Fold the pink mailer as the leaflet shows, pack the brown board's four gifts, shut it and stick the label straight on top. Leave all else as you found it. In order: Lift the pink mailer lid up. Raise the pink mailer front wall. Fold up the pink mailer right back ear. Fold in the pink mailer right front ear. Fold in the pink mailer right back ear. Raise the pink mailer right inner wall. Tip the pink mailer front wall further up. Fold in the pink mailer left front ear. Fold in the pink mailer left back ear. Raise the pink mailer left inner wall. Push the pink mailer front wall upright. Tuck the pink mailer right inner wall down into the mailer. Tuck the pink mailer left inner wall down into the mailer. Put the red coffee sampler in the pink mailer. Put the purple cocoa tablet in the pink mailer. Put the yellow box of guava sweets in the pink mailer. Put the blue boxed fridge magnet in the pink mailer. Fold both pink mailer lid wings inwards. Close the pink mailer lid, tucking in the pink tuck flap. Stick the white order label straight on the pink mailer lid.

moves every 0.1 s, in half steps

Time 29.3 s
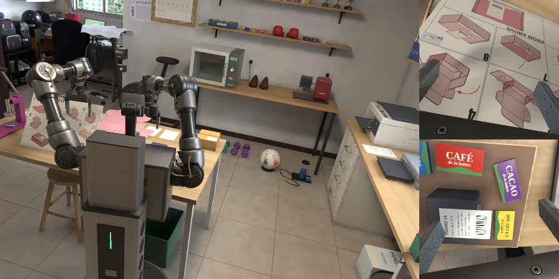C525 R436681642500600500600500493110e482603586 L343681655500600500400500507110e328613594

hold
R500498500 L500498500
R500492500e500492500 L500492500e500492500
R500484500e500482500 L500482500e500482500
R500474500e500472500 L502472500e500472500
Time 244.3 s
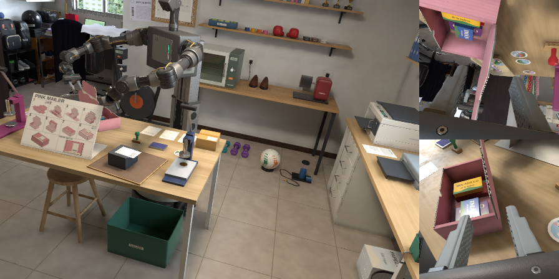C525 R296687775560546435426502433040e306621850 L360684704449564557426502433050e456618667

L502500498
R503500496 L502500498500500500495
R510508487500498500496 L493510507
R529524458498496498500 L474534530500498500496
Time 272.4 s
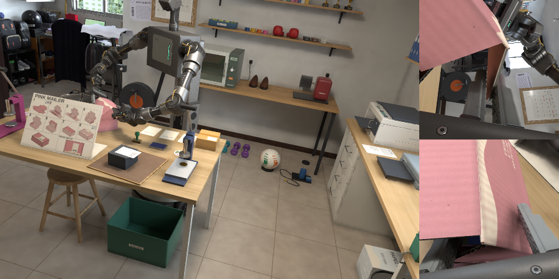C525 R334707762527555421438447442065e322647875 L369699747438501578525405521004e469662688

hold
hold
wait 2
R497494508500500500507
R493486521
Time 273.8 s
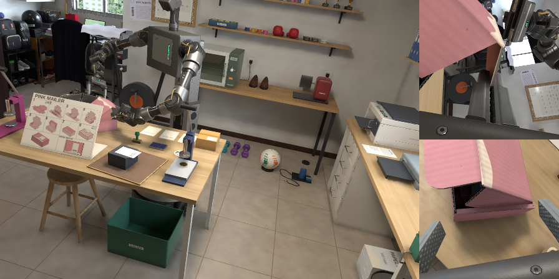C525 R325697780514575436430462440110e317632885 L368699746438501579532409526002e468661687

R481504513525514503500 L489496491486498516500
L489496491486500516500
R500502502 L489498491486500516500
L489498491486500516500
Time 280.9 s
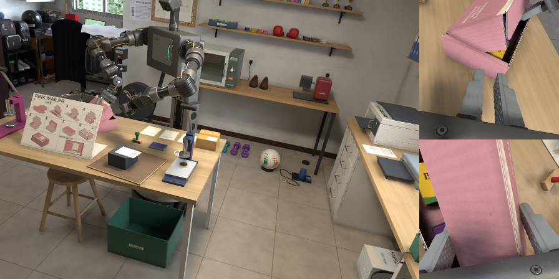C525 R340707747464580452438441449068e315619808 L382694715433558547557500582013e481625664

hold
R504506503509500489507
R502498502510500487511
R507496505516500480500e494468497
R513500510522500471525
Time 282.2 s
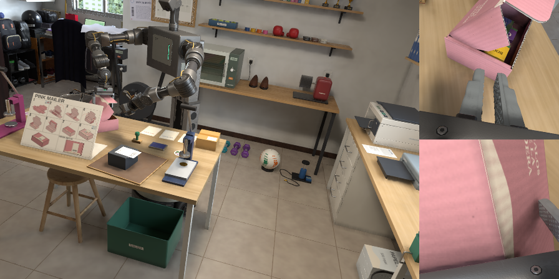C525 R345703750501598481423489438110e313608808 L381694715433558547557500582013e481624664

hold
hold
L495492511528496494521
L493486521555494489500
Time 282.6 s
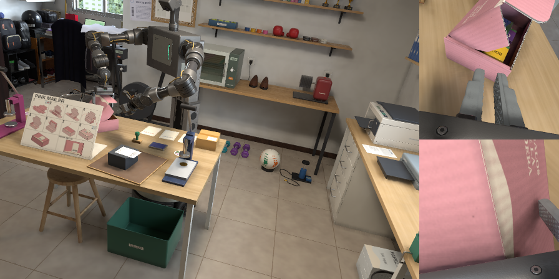C525 R345703750502598482423490438110e313608808 L381693715433555550557494582013e481625664

L491482525567492485500
L491482525568492483500
L491482525568494481500
L491482525566496479500
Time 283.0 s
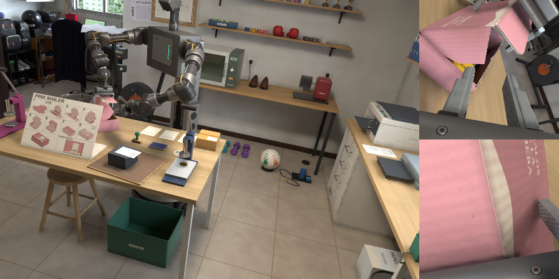C525 R345703750502598482423490438110e313608808 L379690721436534569549449571034e481633667

L491482527563496476500
L489484528563494472500
L488488530562494468500
L486492530560492466500
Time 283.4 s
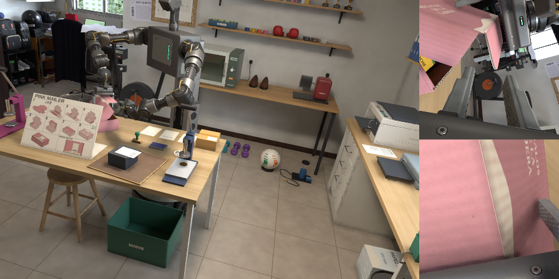C525 R345703750502598482423490438110e313608808 L377686726437513577532414540034e479643672

L484500528558492464500
L483510524554492463500
L490510515535494475500
L497504504
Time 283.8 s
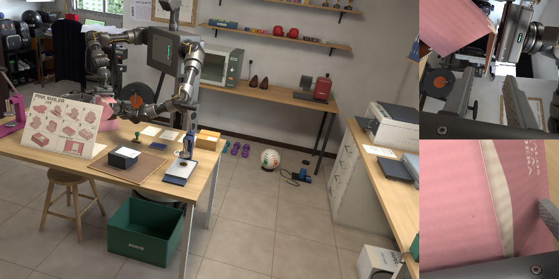C525 R345703750502598482423490438110e313608808 L374687731435500576509401507034e479653679

hold
hold
L477504527498500500496
L456506552498500502486
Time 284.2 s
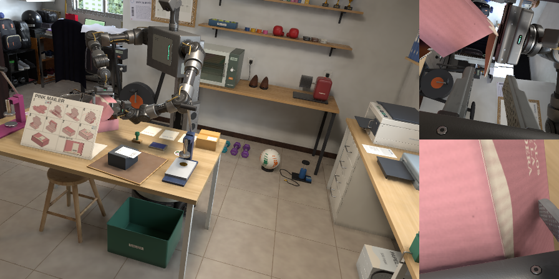C525 R345703750502598482423490437110e313608808 L373688733434500576509401507034e478654680

L451504559e452516522
L462502545500498500484e464510515
L477500525e479506509
L490500513e491504505
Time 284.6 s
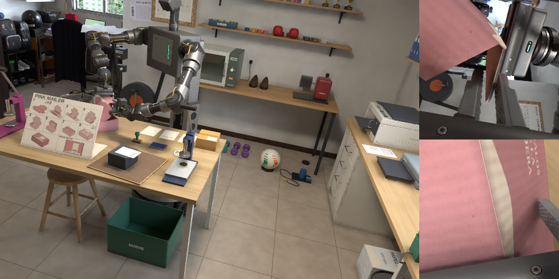C525 R345703750502598482423490438110e313608808 L365688743434499575510401507016e469657683

Le498500502
hold
hold
L500500500500500500484
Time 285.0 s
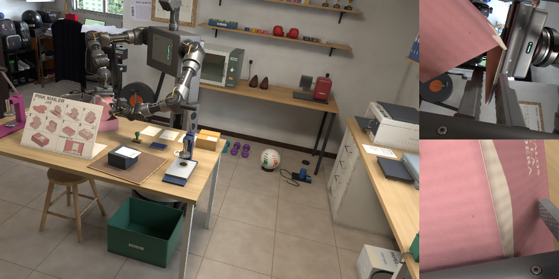C525 R345703750502598482423490437110e313608808 L364688743434499575509401507016e469657684

hold
hold
hold
hold
hold
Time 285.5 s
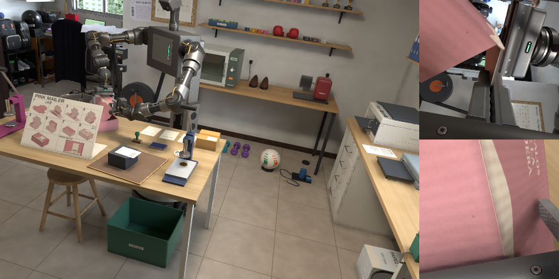C525 R345703751502598482423490438110e313608808 L364688743434499575510401508002e469657684

L500510498489500511500
L498518498479500525500
L498524498474500532500
L498524498474500532500
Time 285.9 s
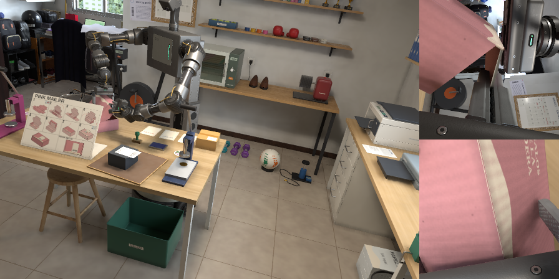C525 R345703751501598482423489437110e313608808 L364690743434498576527406521002e468657684

L498526498472500534500
R500500500503500496500 L498528498470500536500
R500500498503500496500 L498530498468500536500
R500500498503502496500 L498530498470498536500
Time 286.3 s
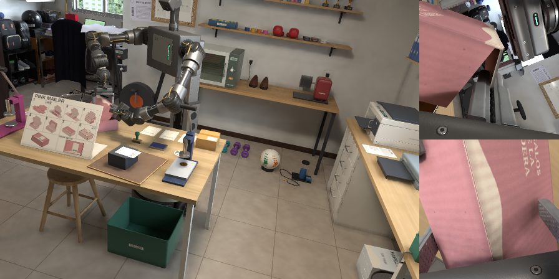C525 R345703751504599483422492437110e313608808 L364696743435497576550423539002e465657685

L500528498472498534500
R500498498504500497500 L500524498475498527500
R500498498502500498500 L500516500486500516500
hold
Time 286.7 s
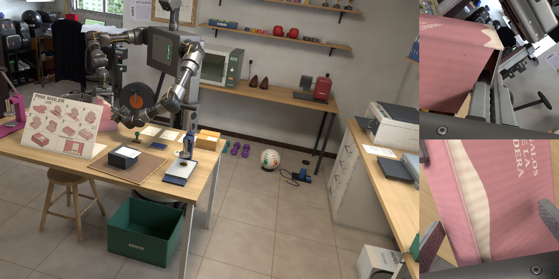C525 R345703750505599485422495438110e313608807 L364700743436496576562438549002e463659687

L500502500498500500500
hold
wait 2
R500506500499500504496
R498510500495500507492
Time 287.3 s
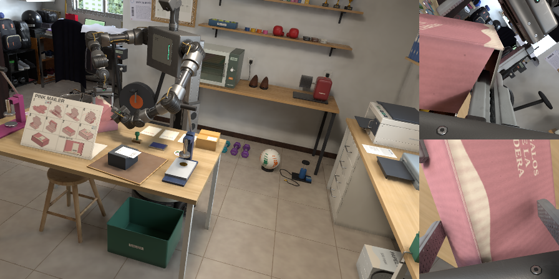C525 R346704750504599484422493438102e313608807 L364700742435496576562439549002e463659687

R498508500497500504493
R496504499
R496504499500500502497
hold
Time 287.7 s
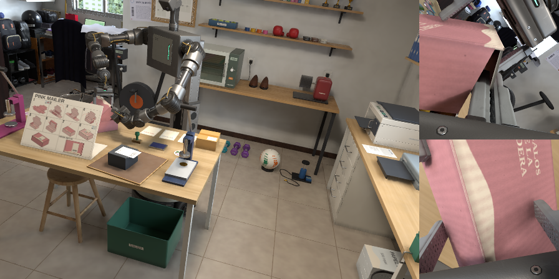C525 R345704750503599483422491438100e313609807 L364700742435496576562439550002e463659687

R496504499498502500490
R496504499498502500490
hold
R496506499502502500503
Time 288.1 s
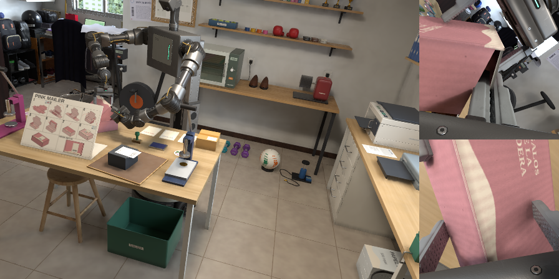C525 R345704750502598482422490438096e313608808 L364699742435496576562440550002e463658687

hold
hold
R500498500500500500500 L498500498498500500500
L498498498498500502500
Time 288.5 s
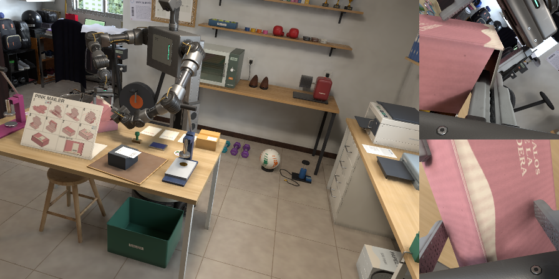C525 R345704750502598482422490438099e313609808 L364700742435496576562439550002e463659687

R500498500
hold
hold
R500504500495500505500
R500506500491500509500
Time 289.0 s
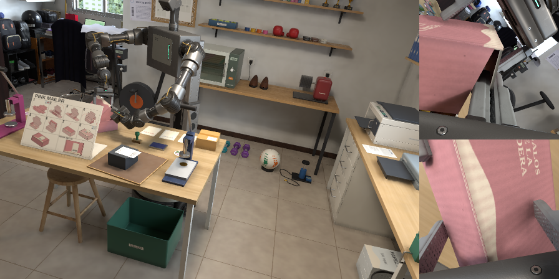C525 R345704750500598481422488438100e313609808 L363699742435496576562440550002e463659687

hold
R500502500499500504500
hold
hold
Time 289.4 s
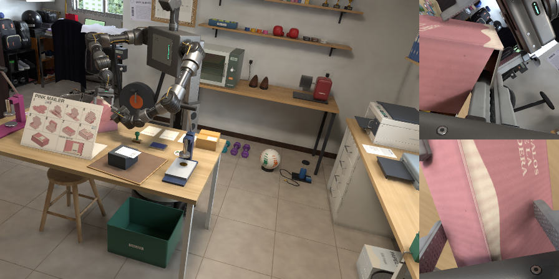C525 R345705750497598478423484438099e313609808 L363699742435496576562440550002e463659687

hold
hold
hold
R500500502
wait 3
L500498500500500500511
L502498502
